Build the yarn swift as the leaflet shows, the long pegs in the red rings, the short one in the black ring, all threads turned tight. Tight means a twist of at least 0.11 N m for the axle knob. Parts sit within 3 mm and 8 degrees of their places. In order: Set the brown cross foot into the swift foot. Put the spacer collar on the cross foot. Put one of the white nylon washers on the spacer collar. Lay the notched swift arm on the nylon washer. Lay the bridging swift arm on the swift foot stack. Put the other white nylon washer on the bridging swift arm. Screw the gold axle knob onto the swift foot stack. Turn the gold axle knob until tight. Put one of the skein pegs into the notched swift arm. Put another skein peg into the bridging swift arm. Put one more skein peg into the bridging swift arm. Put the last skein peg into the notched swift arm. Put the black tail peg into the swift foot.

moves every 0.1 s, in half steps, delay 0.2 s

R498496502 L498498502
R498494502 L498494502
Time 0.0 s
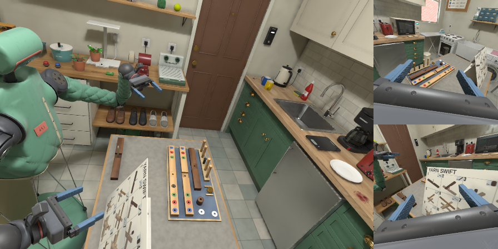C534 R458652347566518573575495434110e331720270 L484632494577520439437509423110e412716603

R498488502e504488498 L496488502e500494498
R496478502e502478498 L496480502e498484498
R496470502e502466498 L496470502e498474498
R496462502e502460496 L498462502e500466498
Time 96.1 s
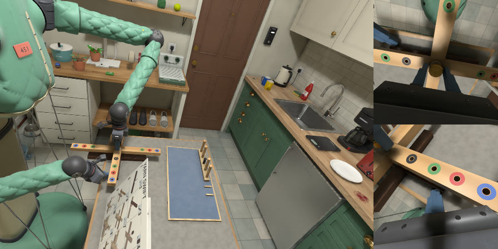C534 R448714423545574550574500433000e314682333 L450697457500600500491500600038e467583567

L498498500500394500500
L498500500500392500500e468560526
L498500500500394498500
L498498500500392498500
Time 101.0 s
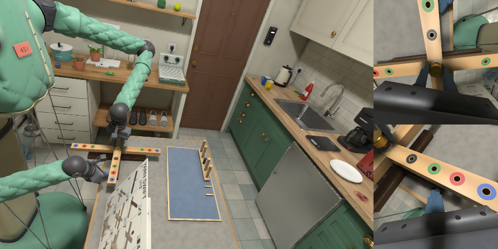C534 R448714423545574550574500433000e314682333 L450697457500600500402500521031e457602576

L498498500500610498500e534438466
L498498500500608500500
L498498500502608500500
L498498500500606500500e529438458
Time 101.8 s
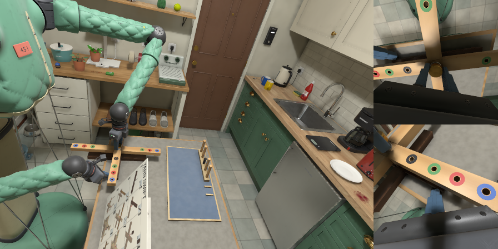C534 R448714423545574550574500433000e314682333 L450697457500600500533500594031e471576561

L498498500500584500500
L498498500500544500500
L496498500502512498510
L498498500500500498507
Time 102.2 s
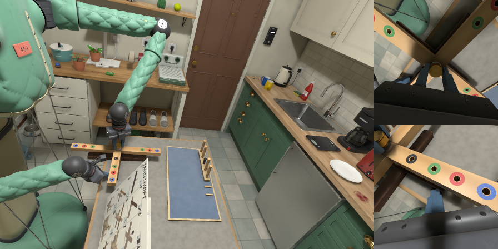C534 R448714423545574550574500433000e314682333 L450697457500600499582501557031e475563551

L498498500500498500500
hold
L498496500500476500500
L498496500500434500500e486538537
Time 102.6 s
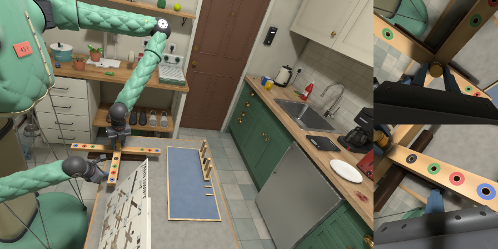C534 R448714423545574550574500433000e314682333 L450697457500600500585500553038e476562550

L498498502500404500500
L498500502500392500500e476566554
L496500502498392498500
L496498502500394498500
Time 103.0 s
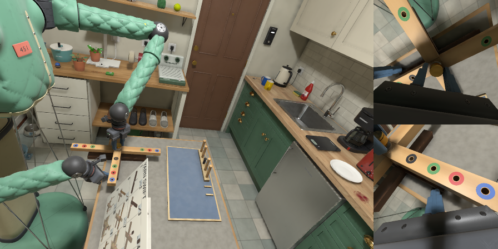C534 R448714423545574550574500433000e314681333 L450697457500600500557500582038e473569556

L498498502500390500500e471562542
L498498500500394500500
L498498498500392498500
L498498500498392498500e466562534
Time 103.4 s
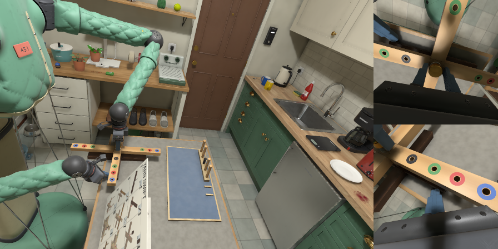C534 R448714423545574550574500433000e314682333 L450697457500600500472500596038e467583566

L498498500498392500500
L498498500500394500500
L498500500500394500500e467558520
L498500500500392498500
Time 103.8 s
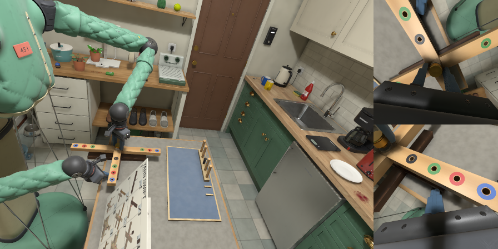C534 R448714423545574550574500433000e314682333 L450697457499600500412500547038e460596573

L498498500500394498500
L498498500500392500500e465556516
L498498500500392500500
L498498500500392498500
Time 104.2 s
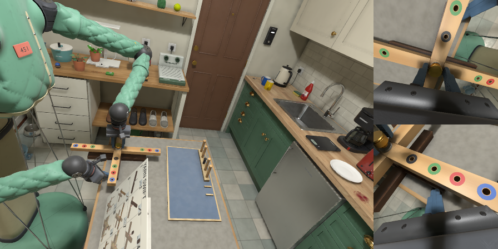C534 R448714423545574550574500433000e314682333 L450697457500600500402500480038e453609578

L498498500500392498500e464552508
L498500500500390500500
L498500500500392500500
L498500500500392500500e460552503
